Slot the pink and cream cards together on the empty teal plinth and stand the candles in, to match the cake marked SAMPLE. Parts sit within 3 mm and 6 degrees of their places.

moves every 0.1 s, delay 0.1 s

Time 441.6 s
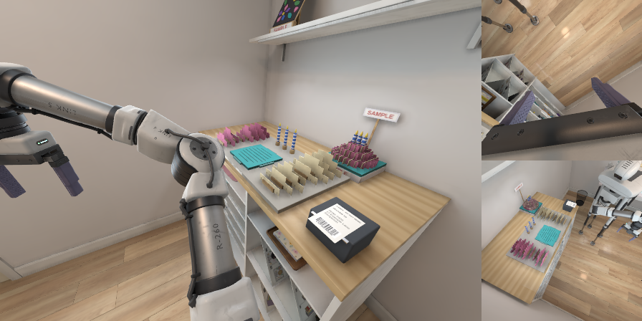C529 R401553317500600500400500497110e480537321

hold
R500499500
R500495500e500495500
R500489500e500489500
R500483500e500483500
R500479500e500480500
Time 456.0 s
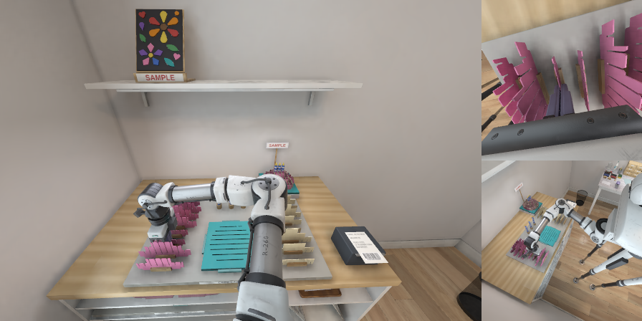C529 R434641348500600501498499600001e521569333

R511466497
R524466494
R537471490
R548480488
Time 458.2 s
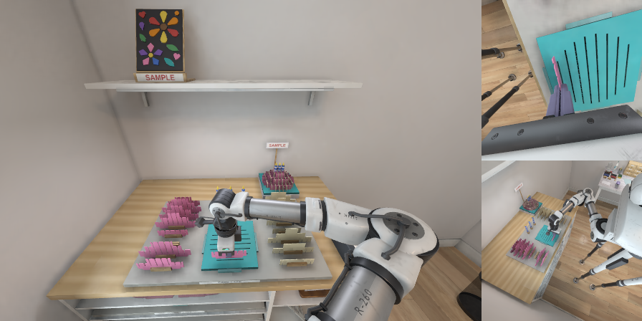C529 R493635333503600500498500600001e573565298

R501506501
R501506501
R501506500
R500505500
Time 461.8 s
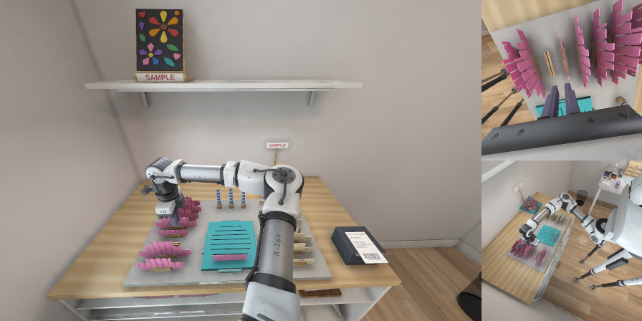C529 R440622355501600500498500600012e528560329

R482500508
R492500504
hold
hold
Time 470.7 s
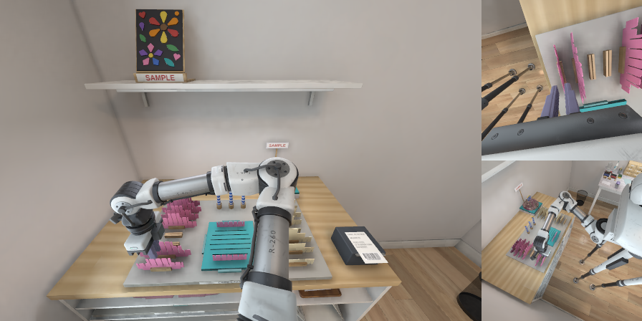C529 R434625327500600500498500600012e524555329

R500527500
R500518500
R500508500
R500503500
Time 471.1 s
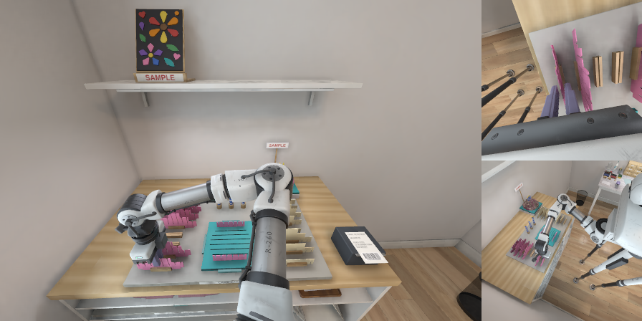C529 R434635327501600500498500600012e523559330

hold
hold
R500500500500500500487
hold
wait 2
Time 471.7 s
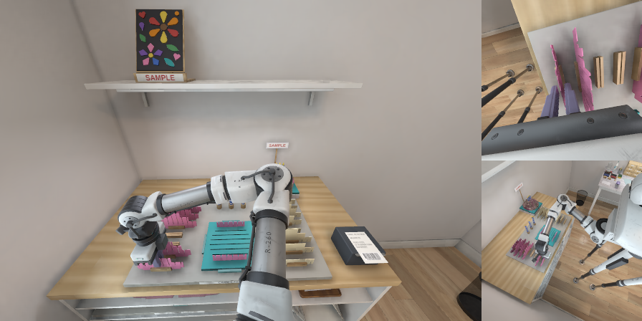C529 R434636327500600500498500600012e523560331

R500499500
R500494500
R501488500
R505479501
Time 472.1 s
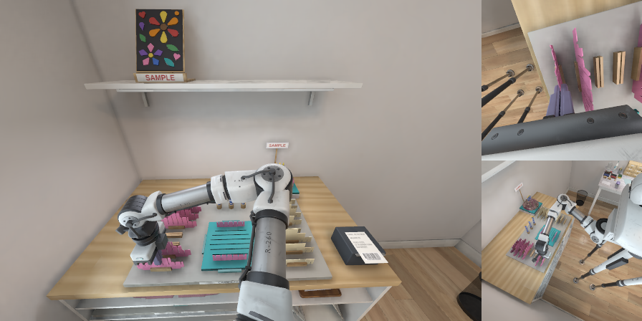C529 R434635327500600500498500600000e523559330

R512473502e515491493
R526474505
R539481508
R549487509
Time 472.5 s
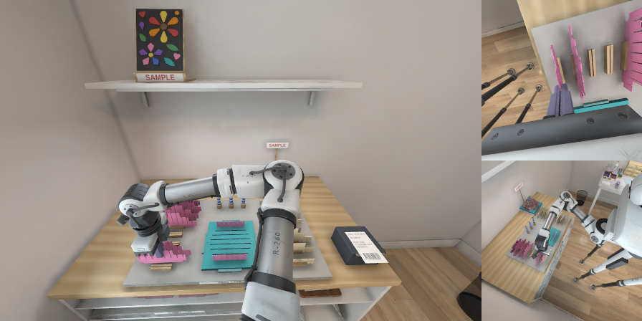C529 R440625328500600501498499600000e529556328

R552492510500500499500
R553496510
R553499510
R554501510500500499500
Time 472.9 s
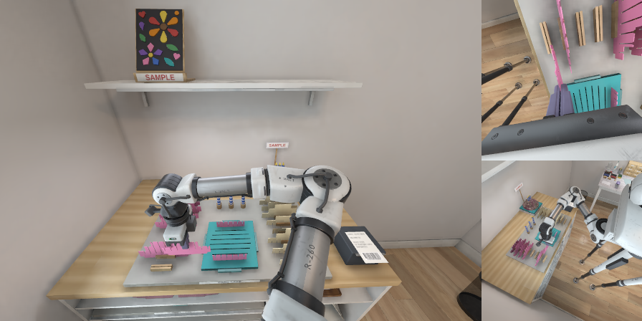C529 R461621332501600501498499600000e549554317

R553502511500500498500
R551504510
R546508509
R533514506500500499500
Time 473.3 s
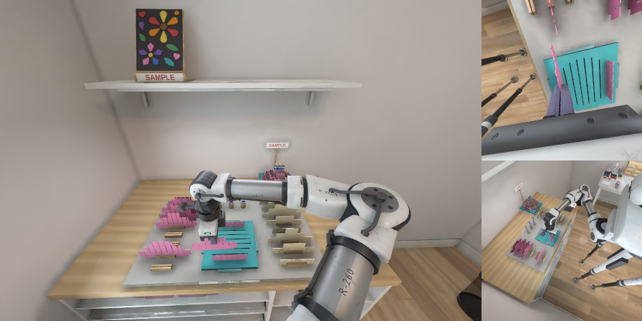C529 R483622336502600501498499600000e566556304

R519519504
R507519502
R502515501
R500508499
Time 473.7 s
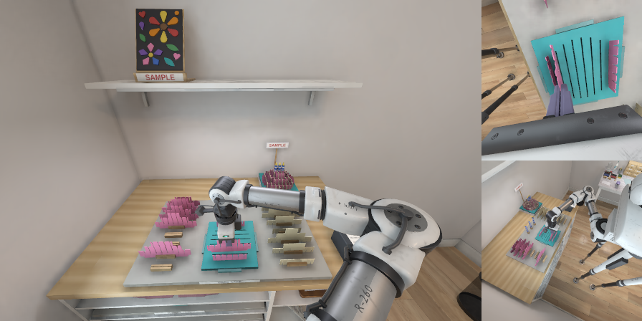C529 R493629338503600501497500600000e572560298

R500503500
hold
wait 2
R500501500
R501503501
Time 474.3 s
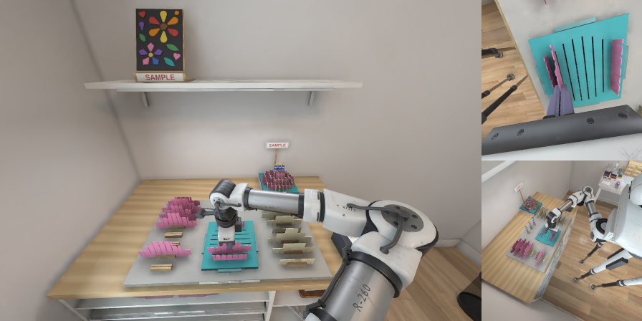C529 R493631338503600501498499600000e572561299

R501504501
R500505501
hold
R500502500500501500500
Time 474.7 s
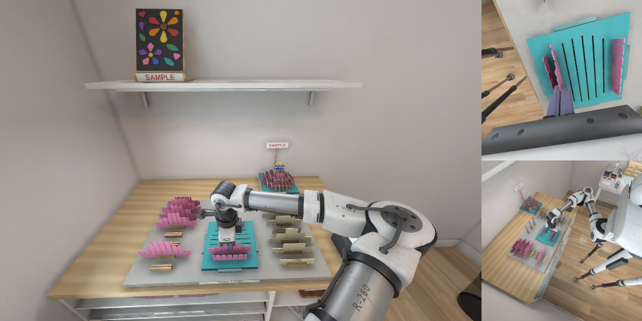C529 R493632338503600501498500600000e572562299

R500502500500501501500
R501504500
R501505500500500502500
R501505500
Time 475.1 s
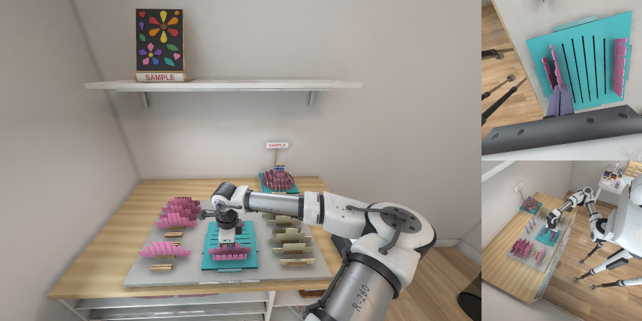C529 R493634338502600500498500600000e572563299

R500503500500500501500
hold
hold
R500500500500500500512
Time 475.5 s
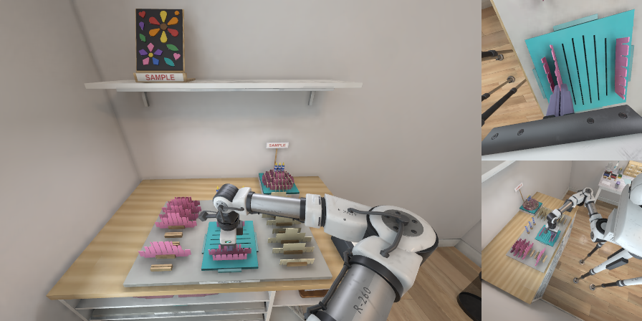C529 R493635338501600500498500600000e573564298

hold
hold
hold
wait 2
R500497500
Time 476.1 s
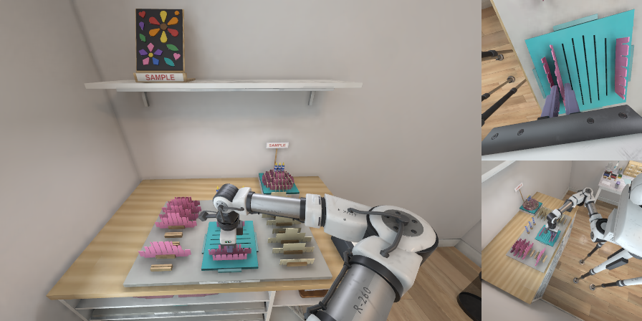C529 R493635338501600500498500600012e573564298

R500492500
R499484501
R497475503
R490471510
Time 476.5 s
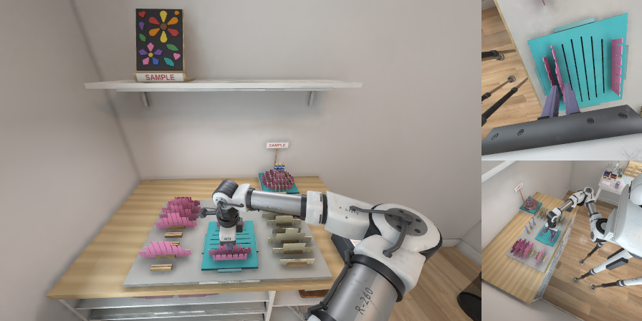C529 R493630338501600500498500600012e573562298

R480473521
R471479529
R466485534
R464490537
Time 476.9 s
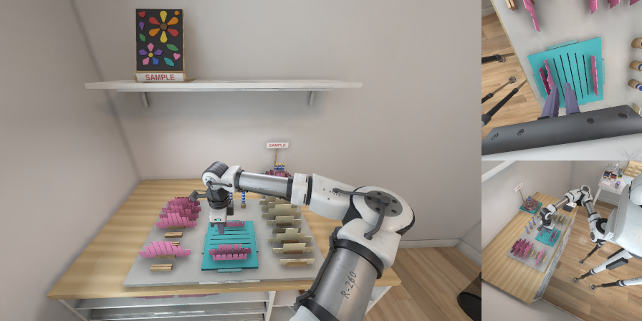C529 R484620347501600500498500600012e566557305

R463493538
R463496538
R463498539
R463500539
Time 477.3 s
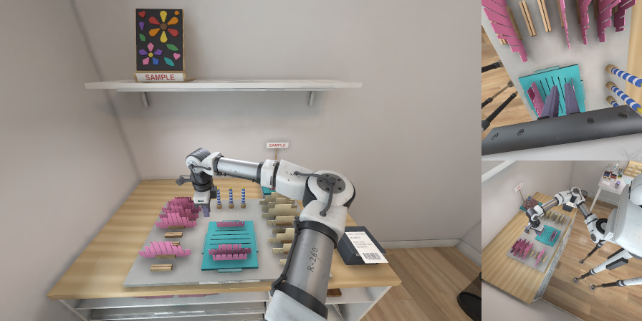C529 R469617363501600500498500600012e549557318

R462501539
R462501538
R463502538501499500500
R463502539
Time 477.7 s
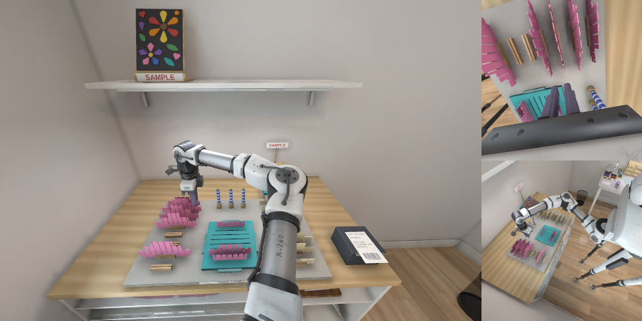C529 R453617379501600499498501600012e530559328

R463504539
R465505537
R469507533
R476508526
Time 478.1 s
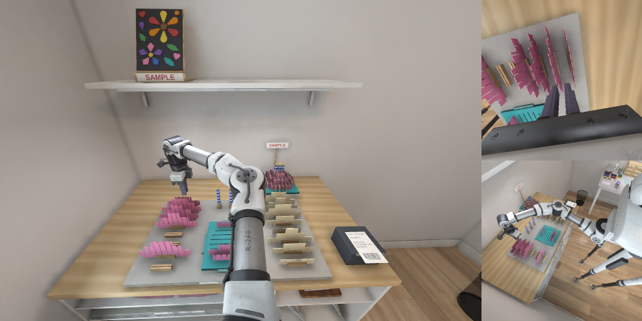C529 R438618394501600499498501600012e507563334

R485509516
R494508509
hold
hold
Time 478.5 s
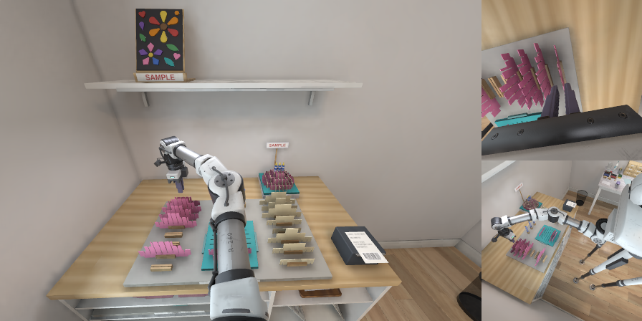C529 R433621400501600500498500600012e493567334

R500500500501500500500
hold
hold
R500506500
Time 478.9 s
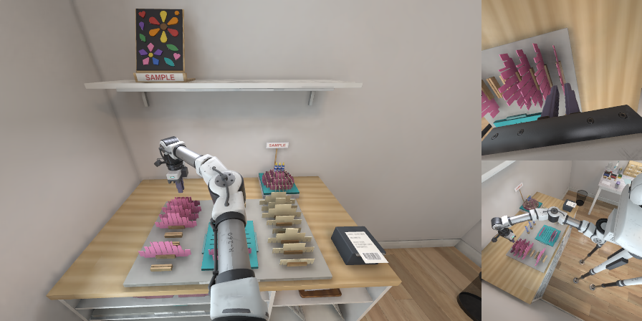C529 R433621401501600501498499600012e494567334

R500514499
R500525499
R500531499
R500528499
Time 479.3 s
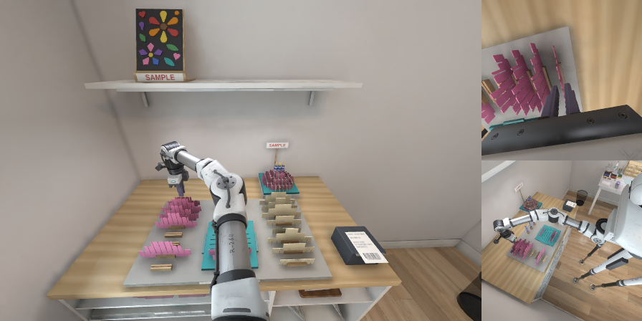C529 R432629400501600500498500600012e494570335

R501520500
R500509500
R500503500
hold
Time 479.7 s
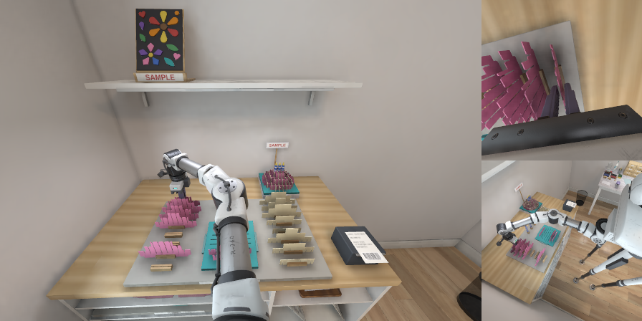C529 R433635400501600501498499600012e495574335

hold
R500500500500500501488
hold
hold
hold
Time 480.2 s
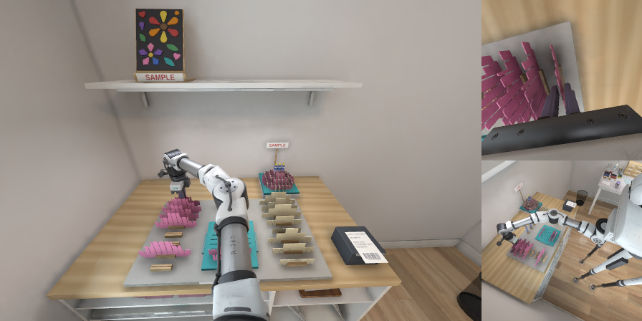C529 R433636400500600501498499600012e496574335

hold
hold
R500497500
R500491500
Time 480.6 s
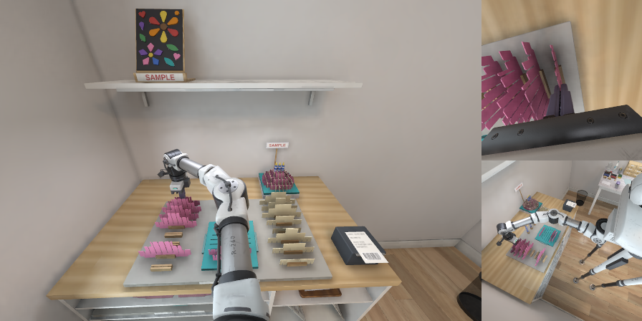C529 R433636400500600501498499600000e496574335

R500481500
R502469499
R507460496
R515456491
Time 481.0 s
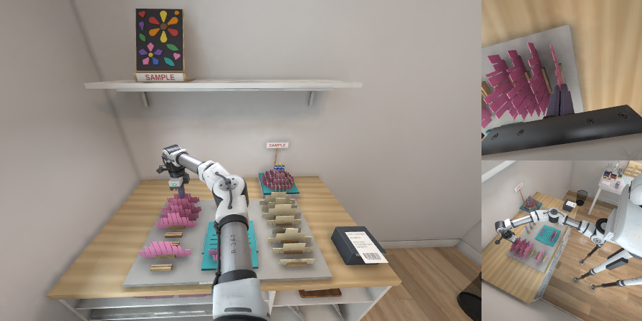C529 R433628400500600501498499600000e496570335

R525459485
R534468479499500499500
R541479475
R545489472
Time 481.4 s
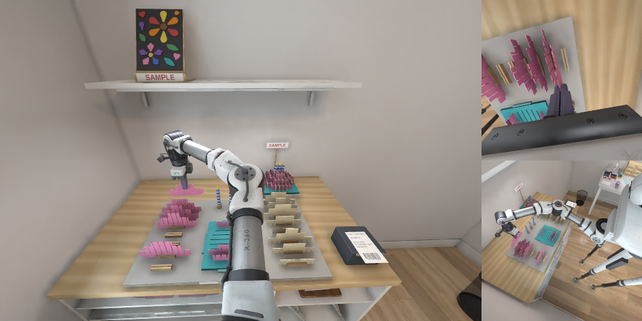C529 R442612394500600501498499600000e508560333

R547495471
R547499471500500499500
R547501471
R547504471499500499500
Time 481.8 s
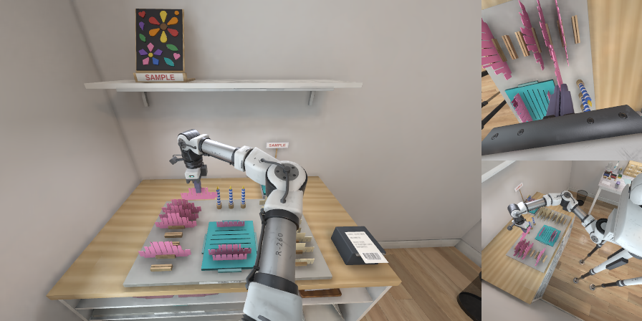C529 R461608382501600501498499600000e531556327

R547507472
R546511472499500499500
R542518474
R536526477499500499500
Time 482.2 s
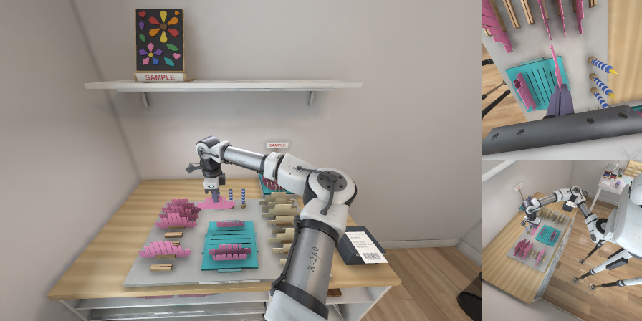C529 R480611371503600501497499600000e551555316

R527533483
R516537490
R507533496
R502524499
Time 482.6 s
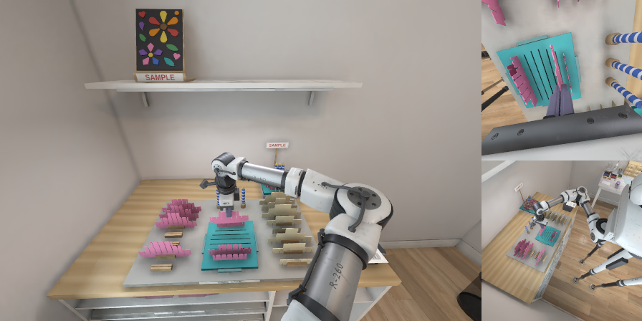C529 R492624363503600500497500600000e562560309

R500513500
R500506500
hold
hold
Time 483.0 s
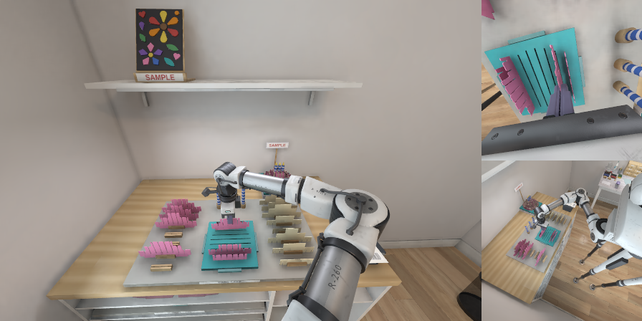C529 R492631363504600500498500600000e563563310

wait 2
R500501500
R500503501
R500505500
R500505500500501500500
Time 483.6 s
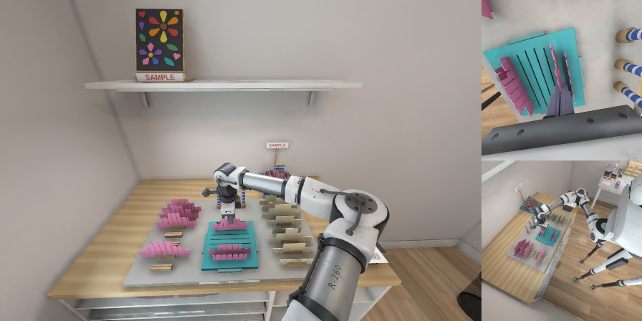C529 R493632363503600500498500600000e563564310

R500503499
R500503499500501501500
R501504500
R501505500500500502500
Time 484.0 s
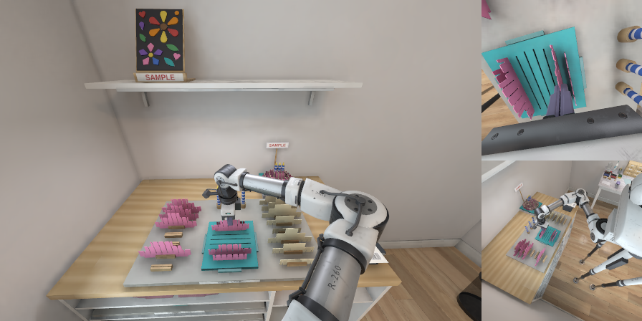C529 R493633363503600500499500600000e563564310

R501505500500500502500
R501504500500500502500
R500502500
hold
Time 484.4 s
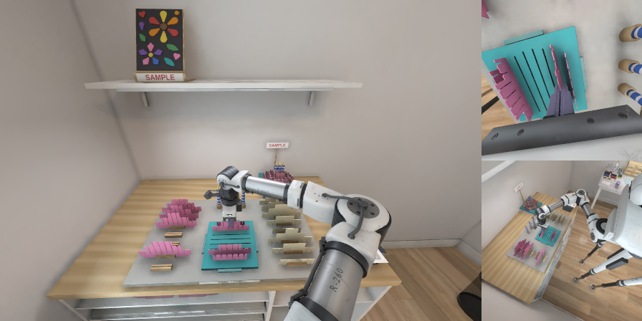C529 R493635363500600500499500600000e564566309

hold
R500500500500500500512
hold
hold
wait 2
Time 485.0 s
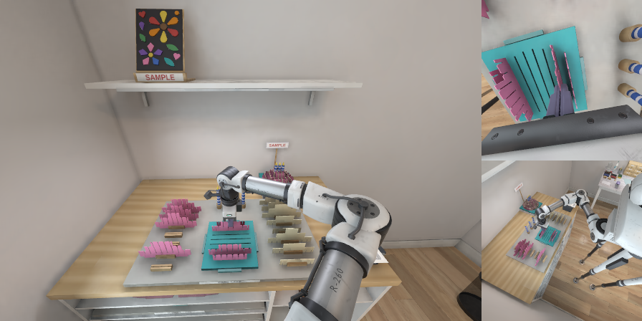C529 R493635363500600500499500600004e564566309

hold
R500497500
R500491500
R497483500
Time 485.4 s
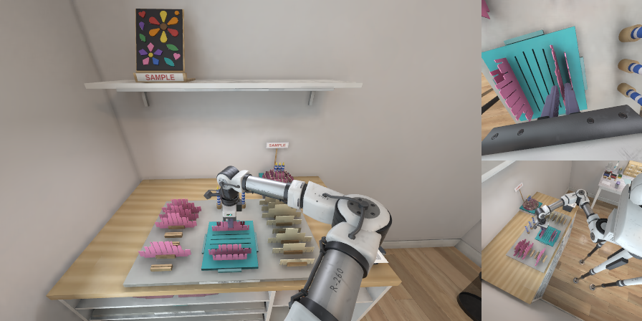C529 R493634363500600500499500600012e564566309

R493476501
R481475502
R466480503
R453487504
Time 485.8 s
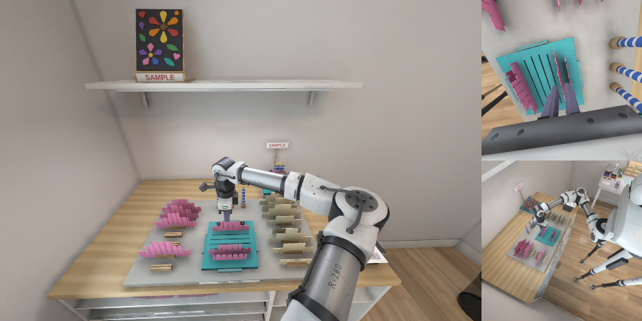C529 R487625364500600500499500600012e562562310

R447493505
R446496505
R445499505500499500500
R445500505
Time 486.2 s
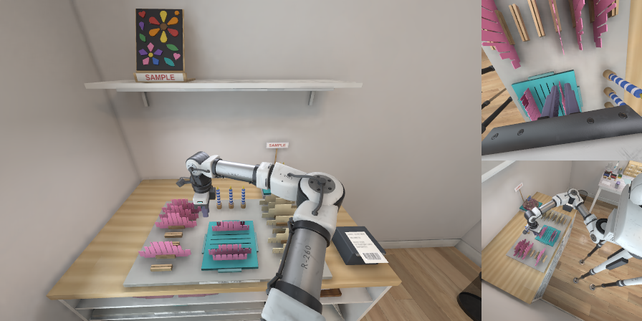C529 R466622366500600500499500600012e547560321

R444500505
R447500505
R452500504501500500500
R462500504
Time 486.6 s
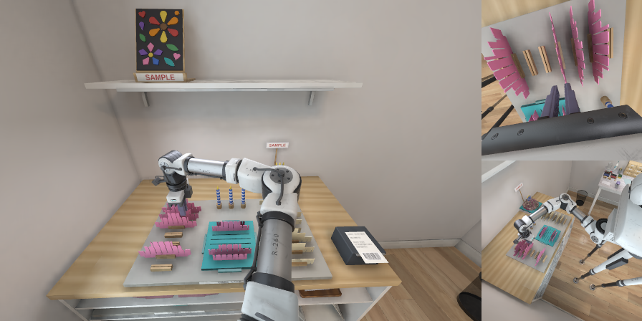C529 R443622368500600500498500600012e527560330

R474500503
R486500501
R495500500
R499500500
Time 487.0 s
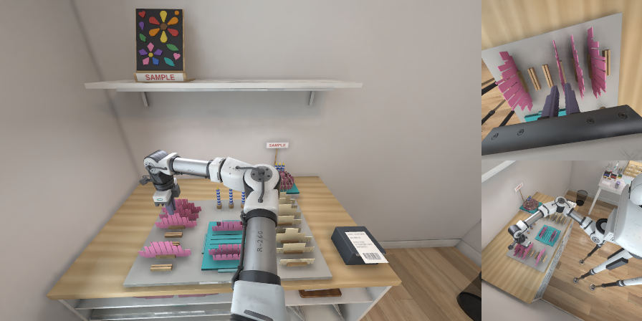C529 R433622368501600500498500600012e516561332

hold
hold
R501507501
R501514501
R500518501
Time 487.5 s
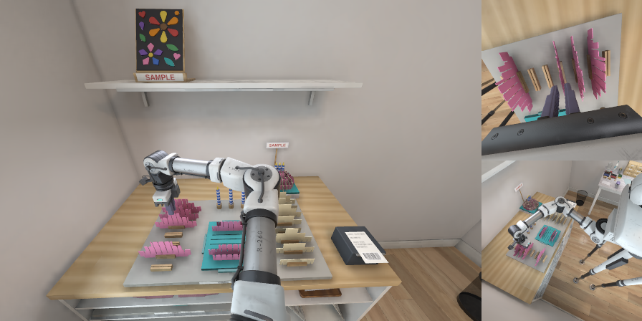C529 R433623369500600501498499600012e516561332

R500517500
R500510500
hold
R500500500
